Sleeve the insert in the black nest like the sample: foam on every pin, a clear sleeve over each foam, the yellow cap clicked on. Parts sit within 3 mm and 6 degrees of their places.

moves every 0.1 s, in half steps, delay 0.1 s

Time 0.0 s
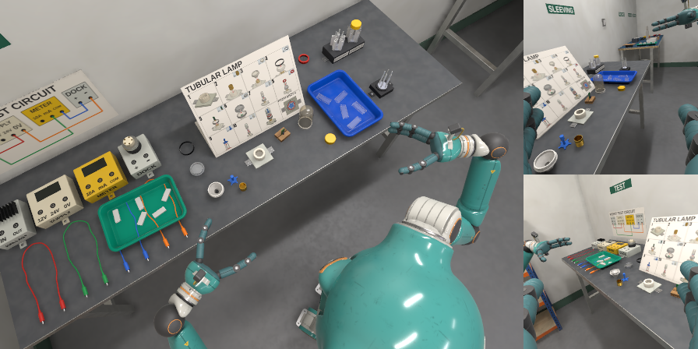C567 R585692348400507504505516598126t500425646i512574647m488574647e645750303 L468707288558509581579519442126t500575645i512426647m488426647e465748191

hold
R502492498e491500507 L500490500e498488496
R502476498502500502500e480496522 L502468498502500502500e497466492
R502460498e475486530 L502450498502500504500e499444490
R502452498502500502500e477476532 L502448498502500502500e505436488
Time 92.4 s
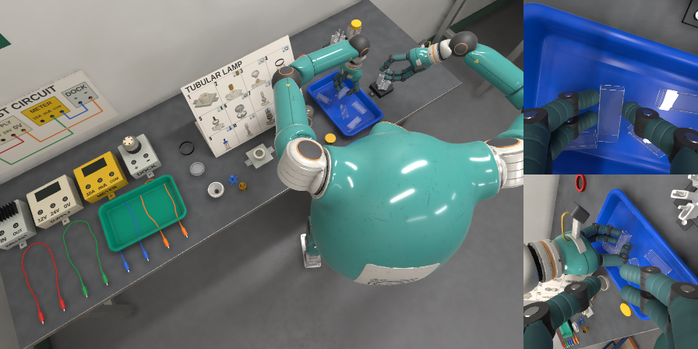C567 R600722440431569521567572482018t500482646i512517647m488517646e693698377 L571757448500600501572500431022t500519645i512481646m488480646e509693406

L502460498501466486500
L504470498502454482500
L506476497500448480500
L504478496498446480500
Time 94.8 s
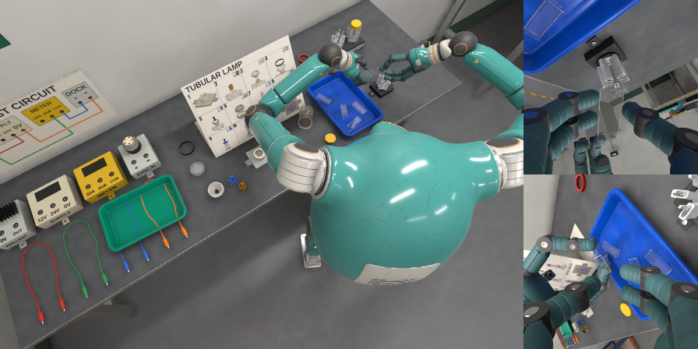C567 R600722440431569521567572482018t500482646i512517647m488517646e693699377 L585730444569567526497467594022t500519645i512481646m488480646e486716390

L510508501
L502504500
hold
hold
hold
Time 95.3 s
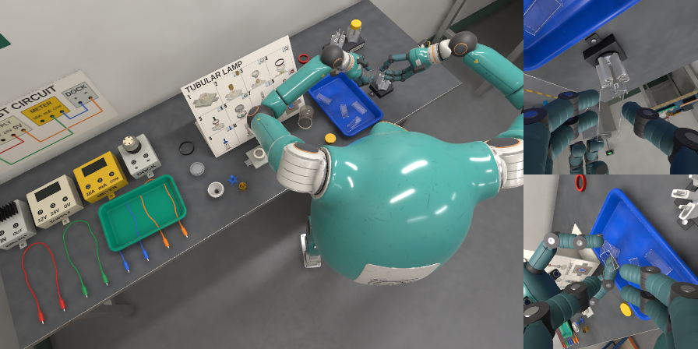C567 R600722440431569521567572482018t500482646i512517647m488517646e693699378 L586731445569567526495468595022t500519645i512481646m488480646e488718390

hold
hold
L498500502
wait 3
R500502504502500500500
R497504508504502502500
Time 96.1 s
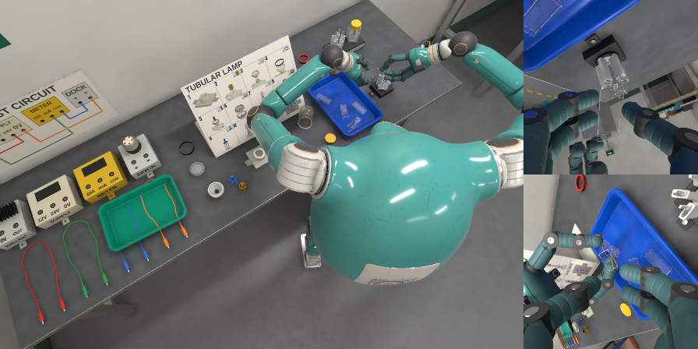C567 R600722440431569521567572482018t500482646i512517647m488517646e693699377 L586731445569567526495468595022t500519645i512481646m488480646e488718390

R495508510504502502500
R493512509504502502500
R487514509
R483516506
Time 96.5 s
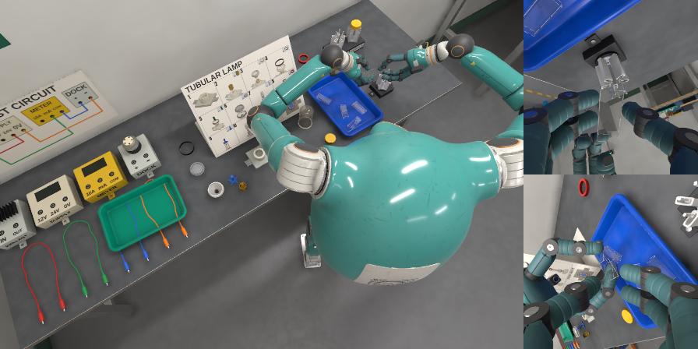C567 R599724442430568523566574483018t500482646i512517647m488517646e693700377 L586731445569567526495468595022t500519645i512481646m488480646e488718390

R487512505
R492508503
R496504502
hold
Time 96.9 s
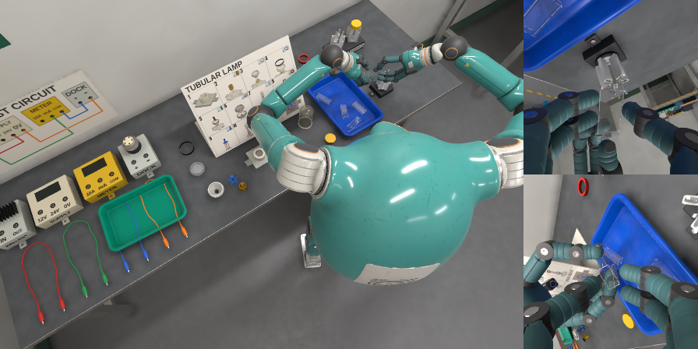C567 R596726443430567523565574483018t500482646i512517647m488517646e691702379 L586731445569567526495468595022t500519645i512481646m488480646e488718390

hold
R500500500t500501500i500499500
R498500500502500500500t500504499i500497499m500498500
Rt500504500i500496500m500497500
Rt500505500i500495500m500496500
Rt500504500i500496500m500495500
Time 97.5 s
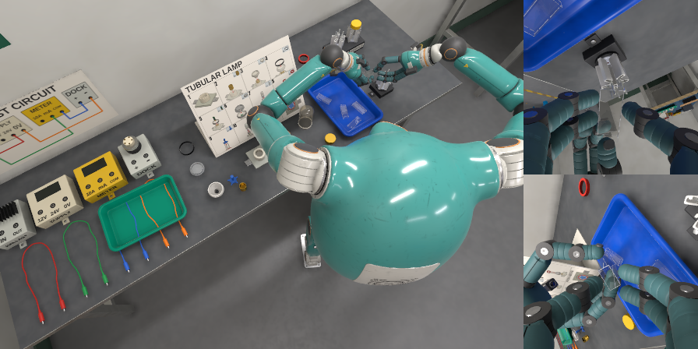C567 R596727443430567524565574484013t500485645i512515646m488516646e690702379 L586731445569567526495468595022t500519645i512481646m488480646e488718390

Rt500505500i500495500m500495500
Rt500505500i500495500m500495500
Rt500499500i500499500m500495500
Rt500499499i500500499m500495500
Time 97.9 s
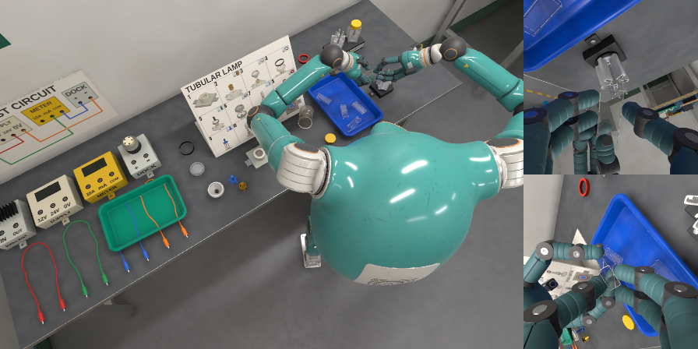C567 R596727443430567524565574484005t500489646i512512647m488510647e690702379 L586731445569567526495468595021t500519645i512481646m488480646e488718390

Rt500499499m500495500
Rt500506498i500496498m500499499
Rt500509497i500493498m500499498
Rt500508498
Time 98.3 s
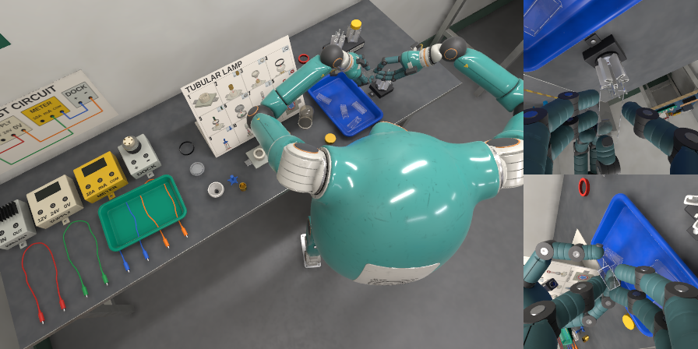C567 R596727443430567524565574484004t500488645i512512647m488505646e690702379 L586731445569567526495468595021t500519645i512481646m488480646e488718390

hold
Rt500504499i500492498
hold
Ri500492497
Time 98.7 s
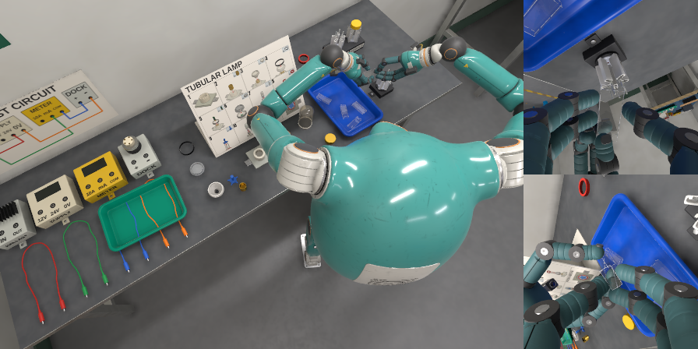C567 R596727443430567524565574484001t500491645i512512647m488505645e690702379 L586731445569567526495468595021t500519645i512481646m488480647e488718390

hold
hold
Lt500499500i500501500
Lt500501500i500499500m500499500
Lt500503500i500498500m500497500
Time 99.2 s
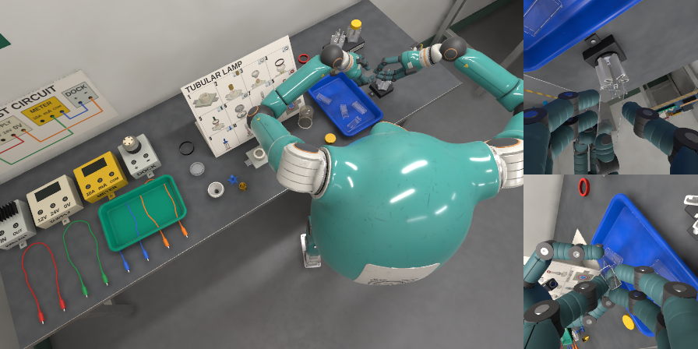C567 R596727443430567524565574484001t500490646i512512647m488505645e690702379 L586731445569567526495468595021t500519645i512481646m488480647e488718390

Li500497500
Li500498500m500499500
L498498498t500501500
L492492495t500501500i500499500
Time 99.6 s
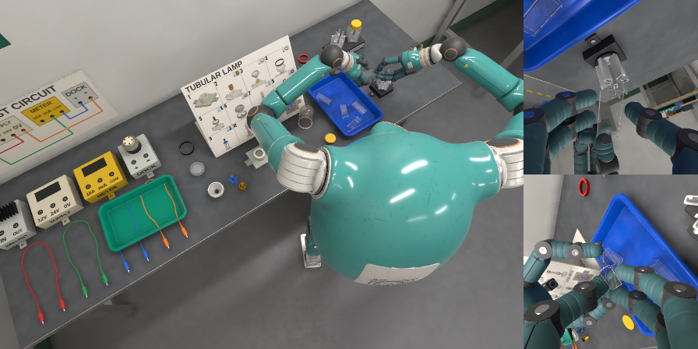C567 R596727443430567524565574484001t500490646i512512647m488505645e690702379 L586731445569567526495468595027t500522645i512479646m488478647e488718390

R502498500 L484486494
R508492499500500498500 L479480490502504504500
R516484498499500494500 L478480484503508510500t500502500i500498500m500498500
R522476500499496486500 L486492480504514522500
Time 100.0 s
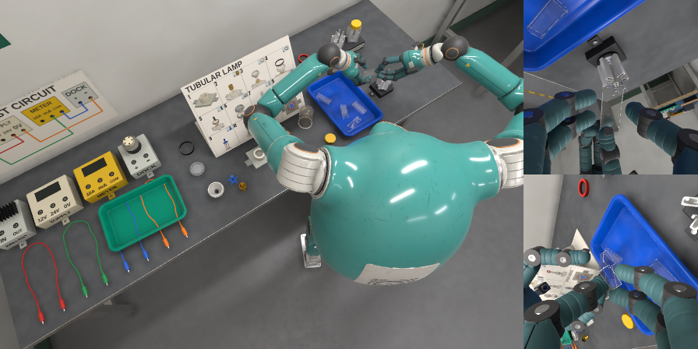C567 R597725443431568524566573484001t500490646i512512647m488505645e691702379 L582728443568568526498467594028t500523645i512478646m488478647e485716390

R522472504498494476500 L500510480505522533500
R521476512497492466500 L510526483508530539500
R520480518496488459500 L516538483508534543500
R520484520496486457500 L515540487506534545500
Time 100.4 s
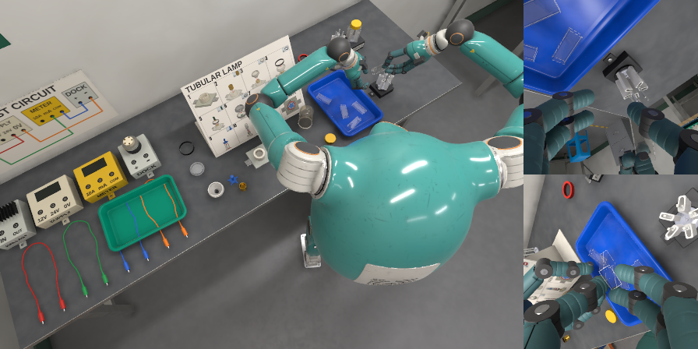C567 R602720444445581520581558487001t500490646i512512647m488505645e690693384 L582732438553583519524464590031t500525645i512477647m488476647e487709395

R520488522496488457500 L513542489504536545500
R522492522494488457500 L513544491500538542500
R522492522492486457500 L513544491498540540500
R522492522492486457500 L511544491496540540500
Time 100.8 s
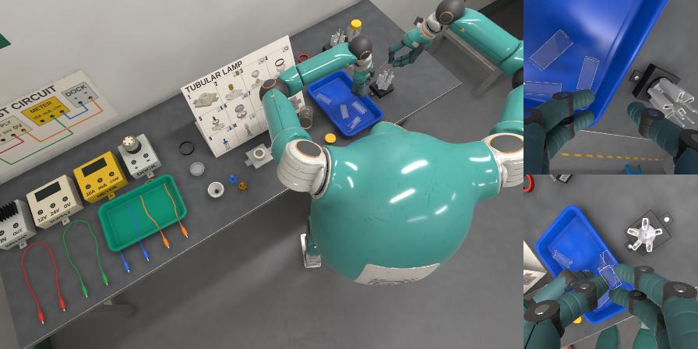C567 R608718449472595511596528493001t500490646i512512647m488505645e680682394 L584742436527596509558476578031t500525645i512477647m488476647e499701402

R520496522492486459500 L511546493494538538500
R516506518493488467500 L509546493493530529500
R513516513494492475500 L507544495494522521500
R507520507497496486500 L504536496497514512500
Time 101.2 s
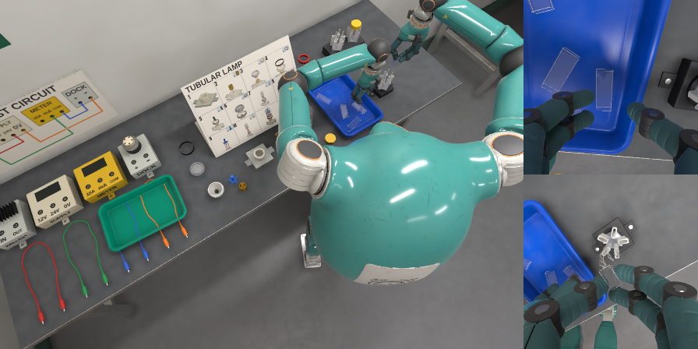C567 R613718453499600503600501502001t500490646i512512647m488505645e669675401 L586752434503600500580497560031t500525645i512477647m488476647e514697405

R502518502 L502524498500506504500
R500512500 L500512500
R500504500500500500500
L500500500
